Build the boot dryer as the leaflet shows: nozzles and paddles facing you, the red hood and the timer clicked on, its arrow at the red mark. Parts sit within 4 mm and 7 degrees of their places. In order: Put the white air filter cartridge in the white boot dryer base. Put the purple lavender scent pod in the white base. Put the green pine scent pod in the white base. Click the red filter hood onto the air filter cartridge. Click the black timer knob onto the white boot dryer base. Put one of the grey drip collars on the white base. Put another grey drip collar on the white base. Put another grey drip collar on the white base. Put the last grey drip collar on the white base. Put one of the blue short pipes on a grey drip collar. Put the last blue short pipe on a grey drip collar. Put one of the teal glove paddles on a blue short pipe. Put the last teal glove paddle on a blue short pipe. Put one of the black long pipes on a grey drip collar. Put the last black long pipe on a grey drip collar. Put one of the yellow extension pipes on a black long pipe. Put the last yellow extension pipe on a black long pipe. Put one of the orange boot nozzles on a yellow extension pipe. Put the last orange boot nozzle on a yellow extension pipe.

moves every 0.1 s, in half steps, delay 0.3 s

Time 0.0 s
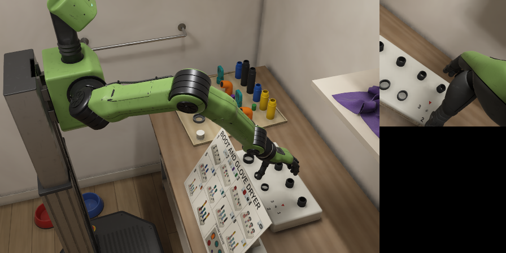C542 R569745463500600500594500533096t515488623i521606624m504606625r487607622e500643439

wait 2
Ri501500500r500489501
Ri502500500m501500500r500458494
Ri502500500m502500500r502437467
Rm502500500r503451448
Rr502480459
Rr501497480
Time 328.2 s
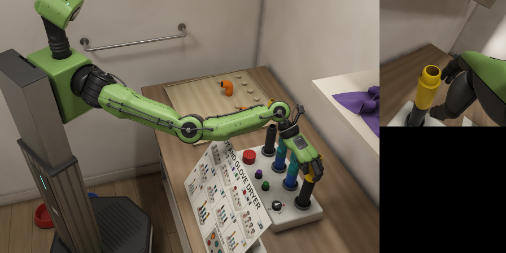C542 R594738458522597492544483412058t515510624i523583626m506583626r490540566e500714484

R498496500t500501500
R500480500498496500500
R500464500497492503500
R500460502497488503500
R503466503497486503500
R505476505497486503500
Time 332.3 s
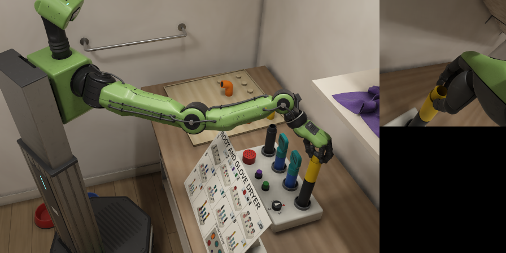C542 R601728463517598491576481438023t515525624i523564625m506563626r490540563e503707489

Rt501511498
Rm500495498r500501497
R498500500i499495498
R495500495499500502500m500494498r500501498
R491500490499502502500t501511497
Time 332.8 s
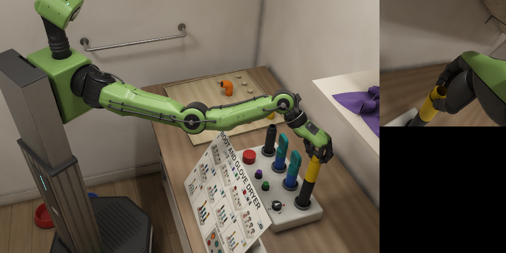C542 R601728463517598491576481438023t516525624i524564626m506563625r490541558e503707489

R491500488499504504500r499501499
R488500486t500512497e499496494
R488500486499502504500e499504494
R487500489499502504500
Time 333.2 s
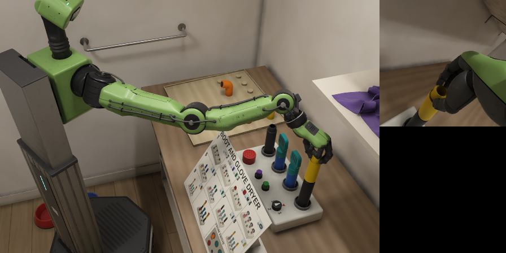C542 R600728462516598490576481438023t516525624i524564625m507563626r490542556e502707488

R491500490499502504500t501513497i499494498
R494500493
R497500497i499494499
hold
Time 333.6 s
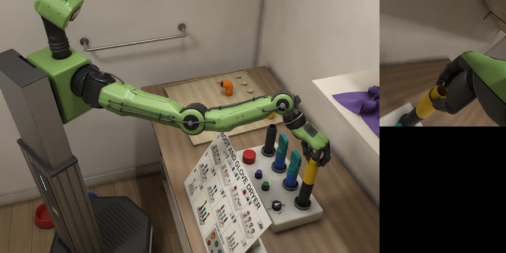C542 R597728460512599489575483436023t516525624i524563625m507563626r489543555e502706487

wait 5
R500502498
hold
hold
Rt501512497
Rt500506499i499497499m500497499
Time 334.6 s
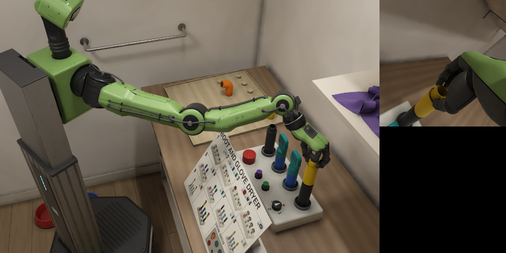C542 R597728458511599489575484436022t516525624i524563625m507563626r489543555e502706486

Rt500499500i500501500m500501500
Rt500498500i500502500m500502500
Rt500497500i500503500m500503500
Rt500497500i500504500m500504500
Rt500496500i500506500m500507500r500499503
R499498502t500499500r500499505
Rt499501500r501499505
R500500500502500501500r501499506
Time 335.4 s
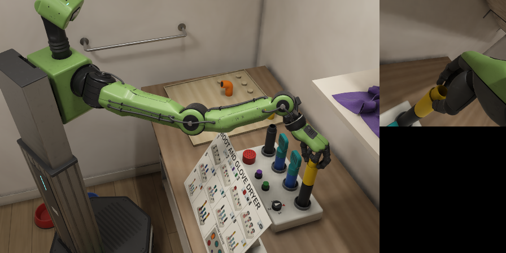C542 R597728458511599489575484436029t516522624i524567625m507566626r489543555e502706486

R501500496505498503500r500499505
R501500498507494502500t500501500r500499504
R502502500507494504500
R500502502507496502500r500500501
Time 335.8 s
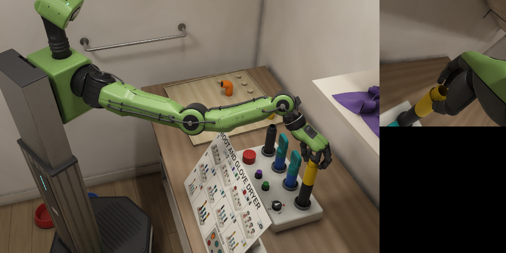C542 R597728458511599489575485436035t515521624i524571625m507572626r490541562e502706487

hold
hold
Ri500499500m500498499
Rt500505500i500495500m500494499
